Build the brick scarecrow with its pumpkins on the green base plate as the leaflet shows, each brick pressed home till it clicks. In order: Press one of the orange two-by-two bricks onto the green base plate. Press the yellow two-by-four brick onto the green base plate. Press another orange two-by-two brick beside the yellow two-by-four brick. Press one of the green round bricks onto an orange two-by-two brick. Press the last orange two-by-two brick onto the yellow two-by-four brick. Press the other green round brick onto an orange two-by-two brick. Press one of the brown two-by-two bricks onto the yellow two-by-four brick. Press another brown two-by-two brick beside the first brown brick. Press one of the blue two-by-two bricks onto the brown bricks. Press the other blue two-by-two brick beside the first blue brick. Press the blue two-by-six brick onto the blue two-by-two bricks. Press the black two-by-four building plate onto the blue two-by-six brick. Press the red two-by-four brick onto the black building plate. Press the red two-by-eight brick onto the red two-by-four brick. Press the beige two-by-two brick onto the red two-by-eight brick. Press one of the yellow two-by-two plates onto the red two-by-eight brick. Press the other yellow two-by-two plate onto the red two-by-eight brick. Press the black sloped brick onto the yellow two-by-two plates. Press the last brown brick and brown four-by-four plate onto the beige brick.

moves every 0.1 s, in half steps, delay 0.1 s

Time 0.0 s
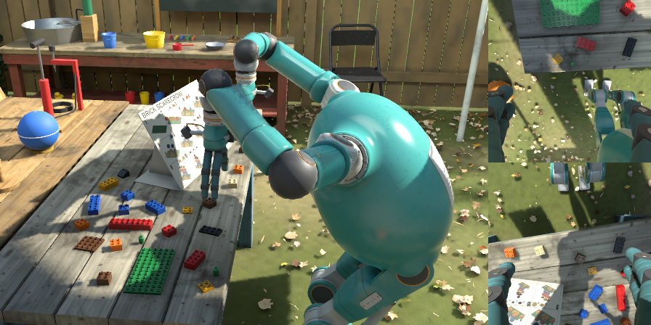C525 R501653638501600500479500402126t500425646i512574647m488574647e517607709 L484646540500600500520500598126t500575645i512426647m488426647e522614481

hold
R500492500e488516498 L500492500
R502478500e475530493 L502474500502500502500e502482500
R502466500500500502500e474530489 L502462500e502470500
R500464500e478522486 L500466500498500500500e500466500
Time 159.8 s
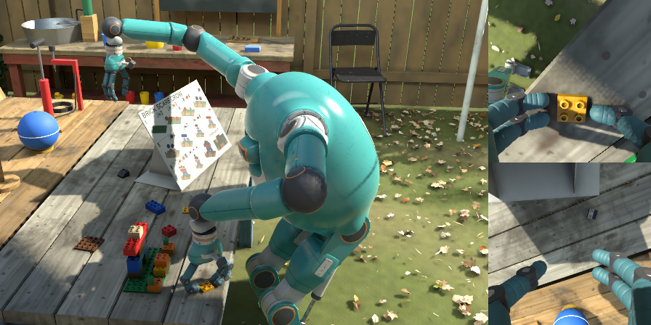C525 R388652714500600500459500409054t500464646i512535647m488535646e455607742 L475720530500600500418500443042t500530629i512471630m488471630e530628491

L500506500
hold
Li500500501
hold
Lm500500501
Lt500495501i500504501m500503501
Lm500504501
Li500505501m500504501
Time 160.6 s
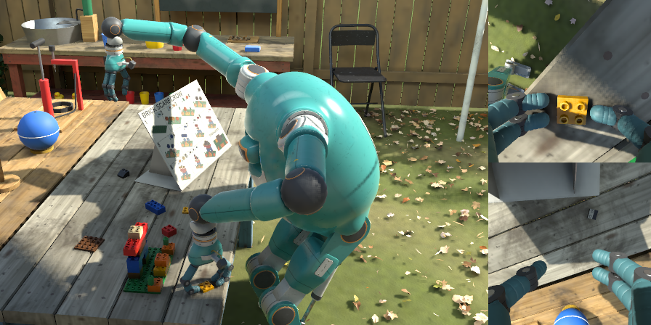C525 R388652714500600500459500409054t500464646i512535647m488535646e455607742 L475720530500600500418500443041t500529629i512472630m488472630e529629491

Lt500497500i500505500m500505500
Li500505500m500505500
Lt500498500i500505500
Lt500497501i500504501m500504501
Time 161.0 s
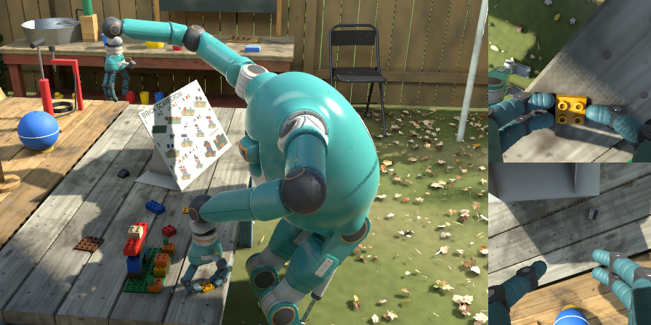C525 R388652714500600500459500409054t500464646i512535647m488535646e455607742 L475720530500600499418500443031t500525629i512477630m488477630e529629491

Lt500502501i500499501m500504501
Lt500500499i500501500m500500501
Lt500497498i500502499m500501499
Lt500494497i500504498m500503498
Lt500494498
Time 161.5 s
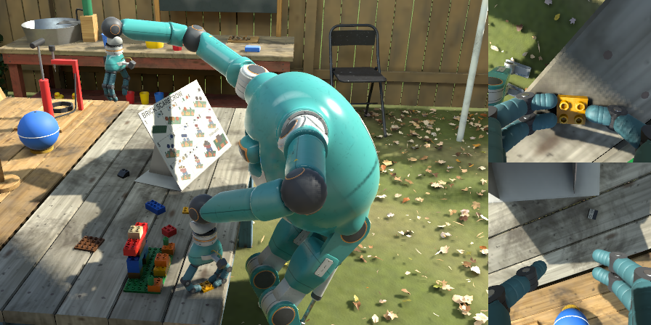C525 R388652714500600500459500409054t500464646i512535647m488535646e455607742 L475720530500600500418500443028t500525629i512480630m488479630e529629491

Lt500494499i500505499m500505499
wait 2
L502492500i500505499
L500476500
L498454500t500493498i500506499m500505499
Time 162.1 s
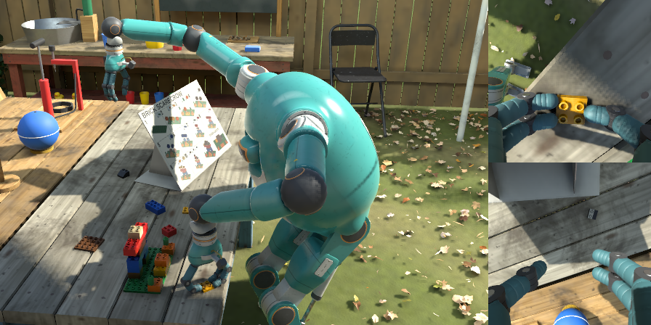C525 R388652714500600500459500409054t500464646i512535647m488535646e455607742 L475719530500600499418500443026t500523629i512481630m488480630e530628491

L492436500
L477422504500506500500
L462420507500512500500
L448430509500522500500
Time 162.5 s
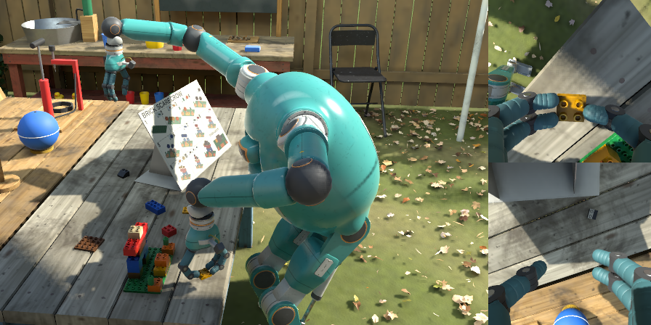C525 R388652714500600500459500409054t500464646i512535647m488535646e455607742 L473707530500600500417500444025t500523630i512481631m488481630e531623491

L437446511502530500500
L426460513502534500500e439518509
L422468514500536500500e429518511
L420474514500536500500
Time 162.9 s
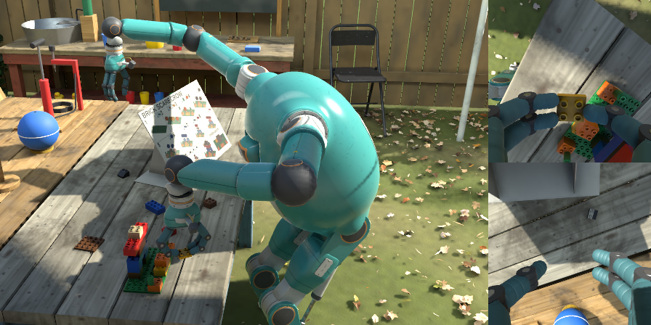C525 R388652714500600500459500409054t500464646i512535647m488535646e455607742 L460694533500600500407500462025t500523630i512481631m488481630e522625492

L420476514500536500500t500492496i500507497m500505498
L418476513500534502500
L421480512500534502500
L429486511500530502500
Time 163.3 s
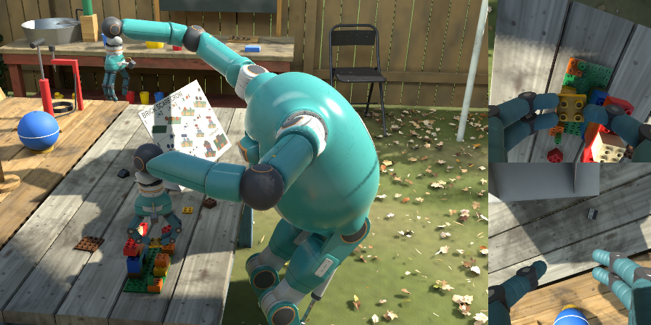C525 R388652714500600500459500409054t500464646i512535647m488535646e455607742 L442688536500600501401500489025t500523630i512481631m488481630e506629496

L441492509500524502500
L460504507500516502500
L477510504
L491510502
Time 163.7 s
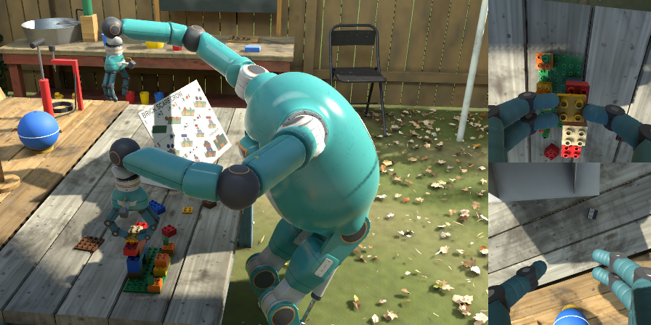C525 R388652714500600500459500409054t500464646i512535647m488535646e455607742 L429686538500600501400499507025t500523630i512481631m488481630e496632501

L498504500
hold
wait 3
L500500502
hold
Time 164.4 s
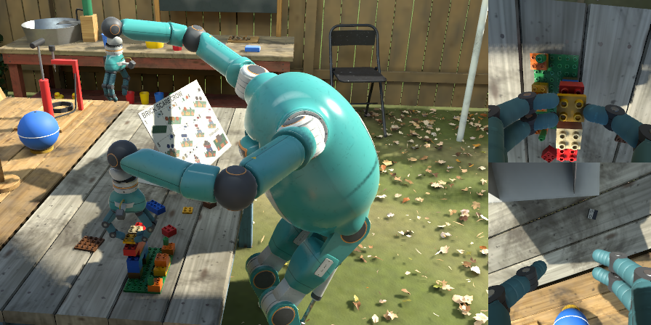C525 R388652714500600500459500409054t500464646i512535647m488535646e455608742 L428687538499600501400499508025t500523630i512481631m488481630e495633502

hold
hold
L500502498498502500500
L501506494494500501500
L501510496
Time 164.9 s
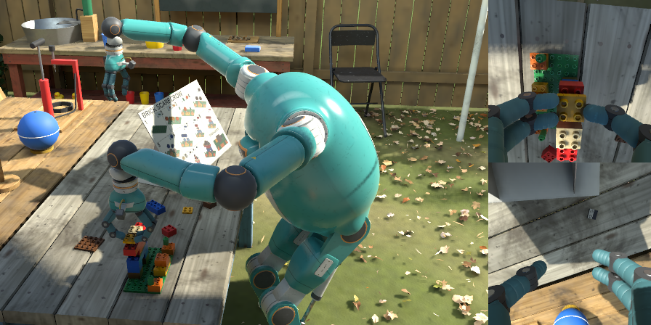C525 R388652714500600500459500409054t500464646i512535647m488535646e455608742 L428687538499600500400499508025t500523630i512481631m488481630e494633502

L500512498498500502500
L500512498
L500510498
L500508500
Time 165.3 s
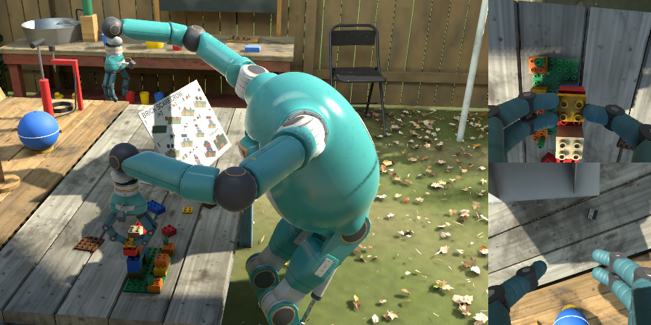C525 R388652714500600500459500409054t500464646i512535647m488535646e455608742 L428690537498600497400498508025t500523630i512481631m488481630e495634502

L500510500
hold
L500510500
hold
hold
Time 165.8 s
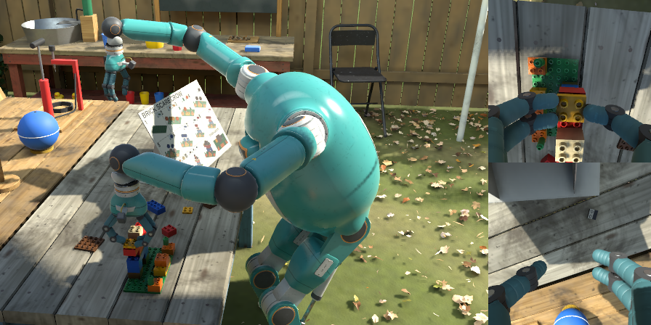C525 R388652714500600500459500409054t500464646i512535647m488535646e455607742 L428690537498600497400498508025t500523629i512481631m488481630e495634502

L500504500
L500498500
L498496502498500500500
L498494502496500499500
hold
L500498500
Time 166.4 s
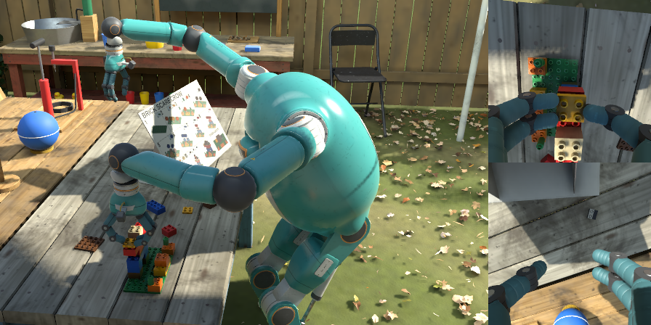C525 R388652714500600500459500409054t500464646i512535647m488535646e455608742 L428690537498600496400499508025t500523630i512481631m488481630e494633502

hold
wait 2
L500502500
L500504500
L500508500
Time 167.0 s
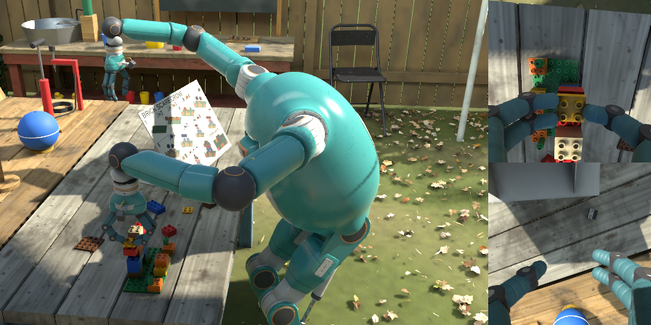C525 R388652714500600500459500409054t500464646i512535647m488535646e455608742 L428690537499600496400499508025t500523630i512481631m488481630e494634502

L500510500
L500510500
hold
hold
L502514500
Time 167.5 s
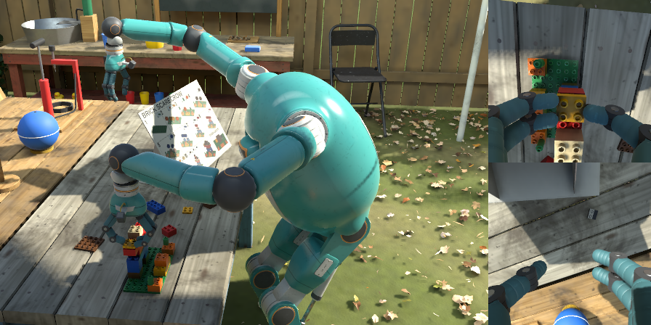C525 R388652714500600500459500409054t500464646i512535647m488535646e455607742 L428690537498600496400499508025t500523629i512481631m488481630e494634502

L502518500
L502518500
hold
hold
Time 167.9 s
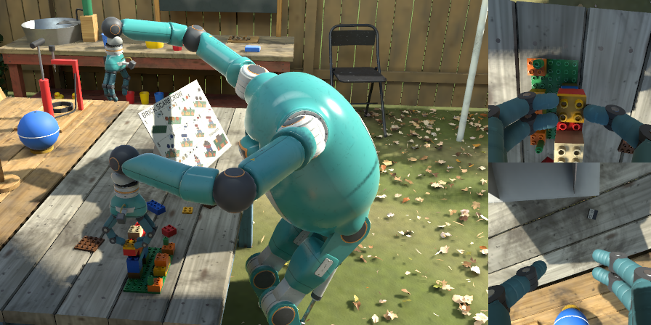C525 R388652714500600500459500409054t500464646i512535647m488535646e455607742 L428691537498600496400498508025t500523629i512481630m488481630e494634502

L500506500t500496499i500504499m500502500
L500500500t500499500i500500501m500500501
L500498500t500502500i500498500m500498500
Lt500503500i500497500m500497500
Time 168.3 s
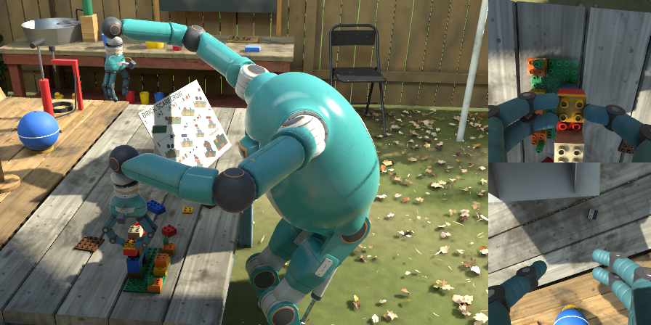C525 R388652714500600500459500409054t500464646i512535647m488535646e455608742 L428691537499600496400499508025t500523630i512481631m488481630e494634502

Lt500505500i500495500m500495500
Lt500506500i500491500m500492500
Li500493500
hold
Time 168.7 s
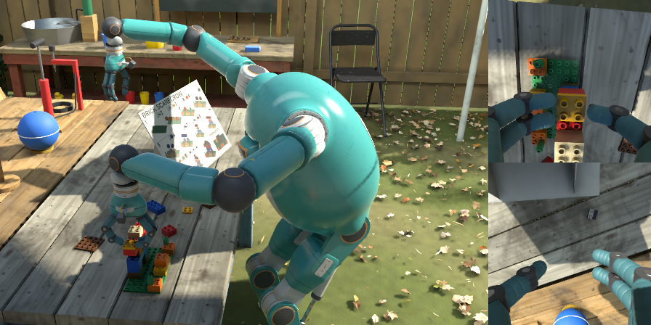C525 R388652714500600500459500409054t500464646i512535647m488535646e455608742 L428691537499600496400499508035t500528630i512476631m488476630e494634502

hold
L500486500
L502470502
L505454515t500499500
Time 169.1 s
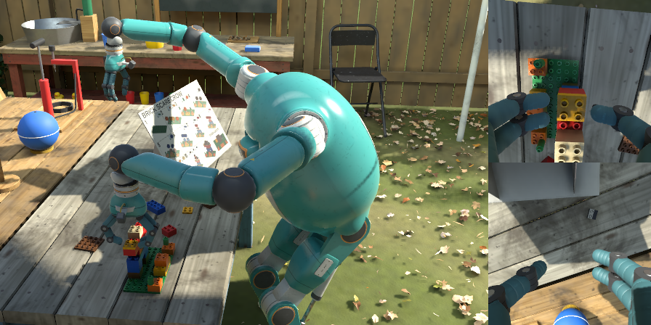C525 R388652714500600500459500409054t500464646i512535647m488535646e455608742 L428690537499600496400499508042t500531629i512471631m488472630e494634502

L510450534
L518462564500500498500
L526482590502498498500e472494519
L528500599e467500524
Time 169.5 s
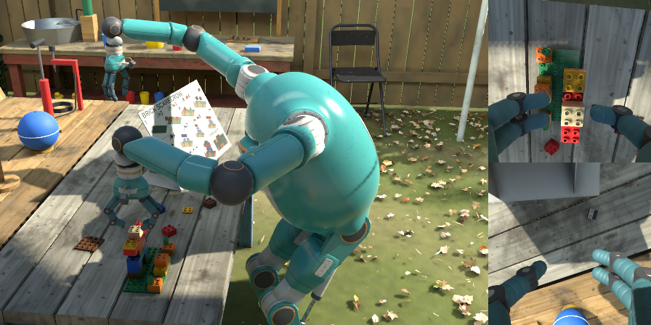C525 R388652714500600500459500409054t500464646i512535647m488535646e455607742 L430681545499600496400499508041t500530629i512471631m488472630e492630504

L530512601e462508530
L530518601502498498500e457514535
L530518601
L530516601502498498500
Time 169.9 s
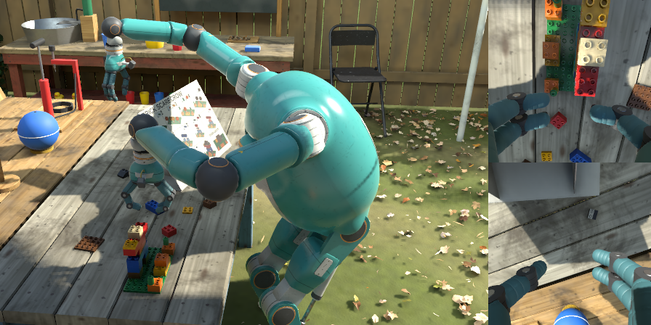C525 R388652714500600500459500409054t500464646i512535647m488535646e455607742 L437682567499600496400499506041t500530629i512471631m488472630e484632510

L530516599
L530516599502498498500
L530516599504498501500
L530516601504498501500
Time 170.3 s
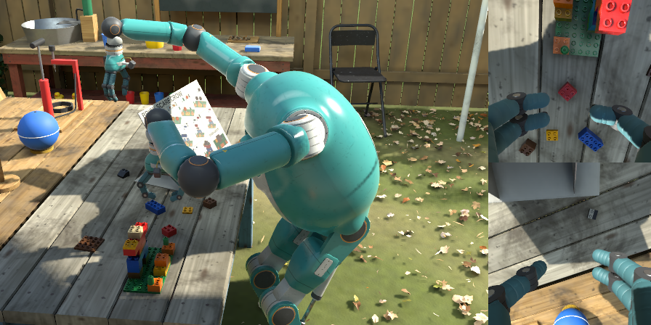C525 R388652714500600500459500409054t500464646i512535647m488535646e455607742 L443686588500600497400500505041t500530629i512471631m488472630e473635521

L530518601502498498500
L530522599502498498500
L529530595
L527548584502498500500
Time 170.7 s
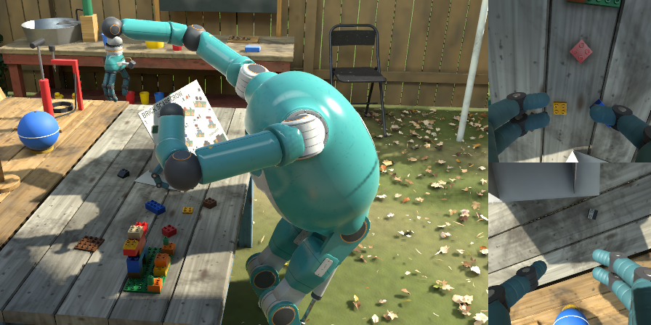C525 R388652714500600500459500409054t500464646i512535647m488535646e455607742 L450690610500600499400500503041t500530629i512471631m488472630e463640538

L523566571e485536560
L514574545
L506572521502500500500
L503558507
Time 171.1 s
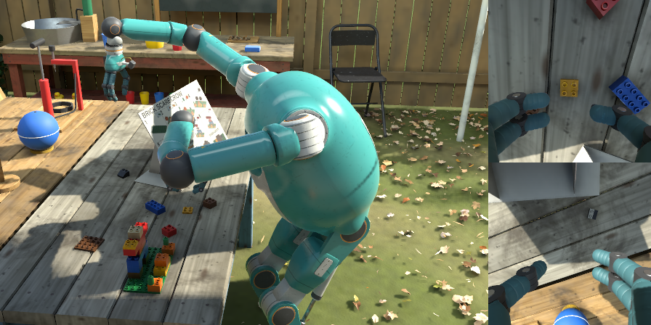C525 R388652714500600500459500409054t500464646i512535647m488535646e455607742 L454703626500600499400500503041t500530629i512471631m488472630e459647551

L502538500
L500518500
hold
L500500500
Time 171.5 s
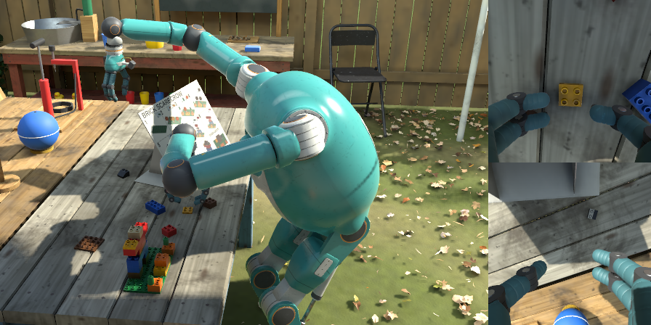C525 R388652714500600500459500409054t500464646i512535647m488535646e455607742 L454712626500600500400500502041t500530629i512471631m488472630e460652552

hold
L500502498
L500510498
L503522496
L503530496
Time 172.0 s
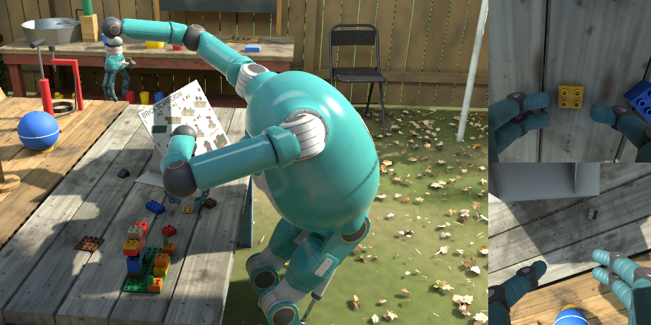C525 R388652714500600500459500409054t500464646i512535647m488535646e455607742 L455714626500600500400500502041t500530629i512471631m488472630e460654551

L500530498
L500524500
L500518500
L500510500
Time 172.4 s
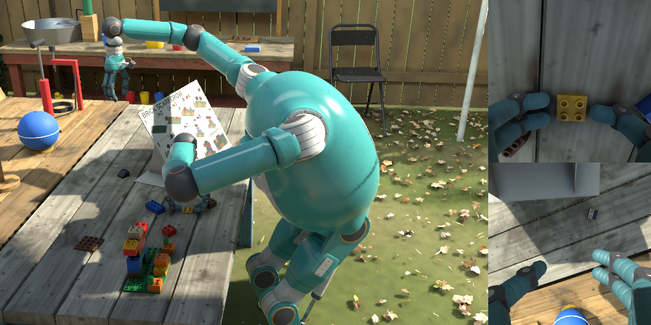C525 R388652714500600500459500409054t500464646i512535647m488535646e455607742 L455719626500600500400500502041t500530629i512471631m488472630e461656551

L500506500
L500506500500498498500
Lm500499501
L500506500500500500500i500499501
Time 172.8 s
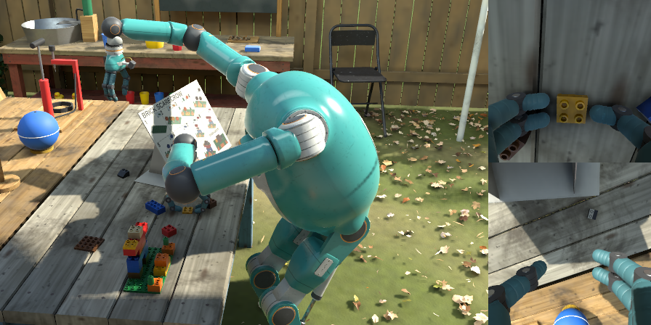C525 R388652714500600500459500409054t500464646i512535647m488535646e455607742 L455720626500600500400500502041t500530629i512471630m488472630e461657551

Lt500501501
Lt500496501i500503501m500504501
Lt500495501i500504501
Lm500505501
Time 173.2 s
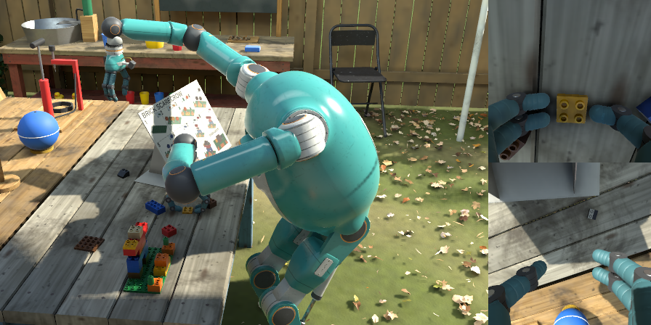C525 R388652714500600500459500409054t500464646i512535647m488535646e455607742 L455720626500600500400500502039t500528629i512472630m488473630e461657551

L500506498t500497500i500505500m500505500
Lt500498500i500505500m500505500
Lt500498500m500505500
Lt500498501i500504501m500505501
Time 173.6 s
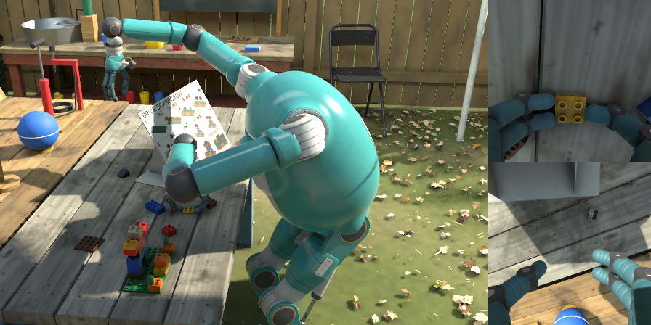C525 R388652714500600500459500409054t500464646i512535647m488535646e455607742 L455720626500600500400500502030t500525629i512477630m488478630e461657551

Lt500502501i500499501m500500501
Lt500499499i500501499m500501499
Lt500496498i500503499m500503499
Lt500494497i500504498m500504498
Lt500495498i500504499
Lt500494499i500505499m500506499
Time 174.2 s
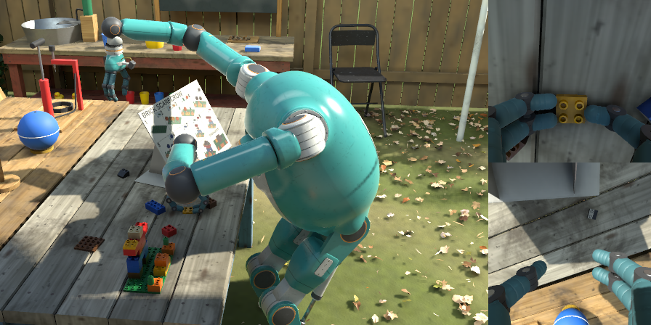C525 R388652714500600500459500409054t500464646i512535647m488535646e455607742 L455720626500600500400500502027t500524628i512479629m488480629e461657551

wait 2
L500490500t500494498
L498474498
L494452487t500493497i500505499m500506498
L489436472
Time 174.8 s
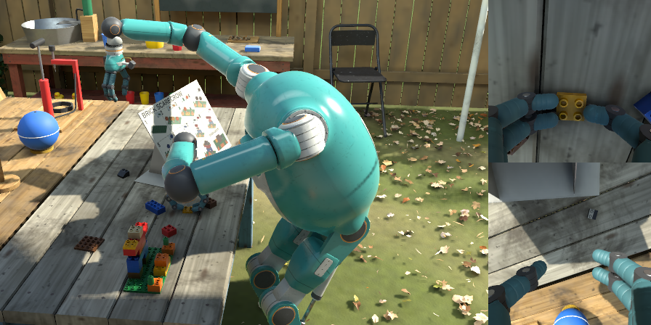C525 R388652714500600500459500409054t500464646i512535647m488535646e455607742 L455717626500600500400500502025t500523629i512481630m488481630e461656551

L479434447500502500500
L471440425
L466448412500502500500
L462458408500504500500
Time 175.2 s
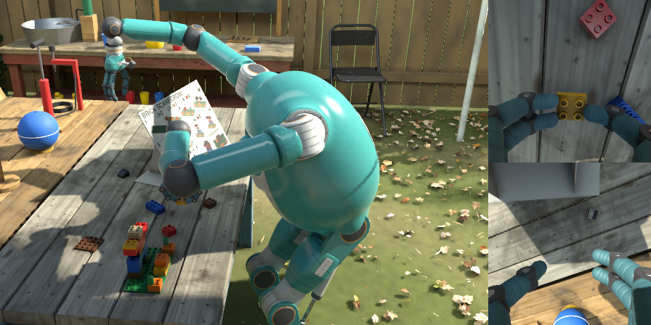C525 R388652714500600500459500409054t500464646i512535647m488535646e455607742 L451704615500600500400500503025t500523629i512481630m488481631e463647541

L463464406
L463466404498502500500
L461466403498502500500
L461466403500504500500
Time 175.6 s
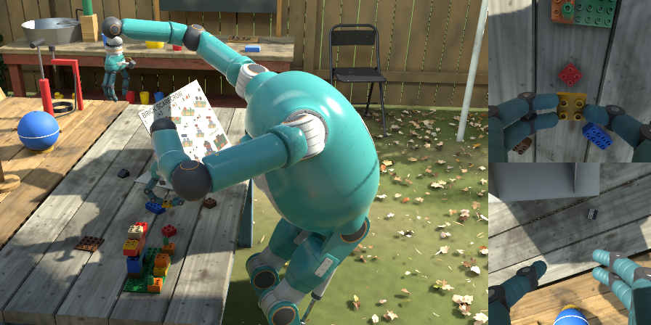C525 R388652714500600500459500409054t500464646i512535647m488535646e455607742 L443695594500600500400500505025t500523629i512481630m488481631e471640525

L463466404
L463468406500502500500e538468458
L467474415498502500500
L471482427498502500500
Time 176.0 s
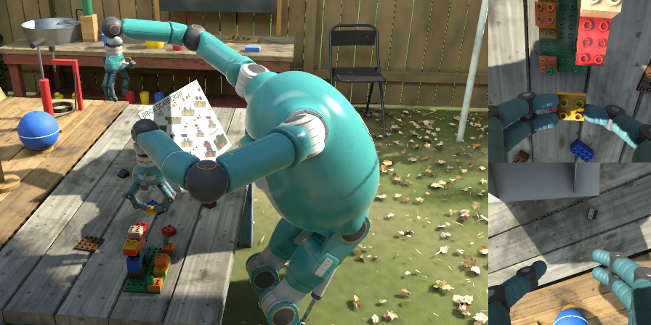C525 R388652714500600500459500409054t500464646i512535647m488535646e455607742 L435688574500600501400500507025t500523629i512481630m488481631e480634513

L481498450
L489510470
L494508487
hold
